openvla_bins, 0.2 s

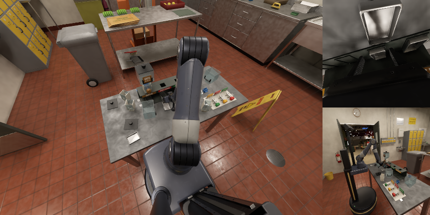R 48 -82 899, -28 -9 96, -91 34 -23, 76. Base. Head -24 56. Camera 751, 0 -56 -83

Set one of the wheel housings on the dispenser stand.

134 119 100 126 138 135 180 128 128 128 128 128
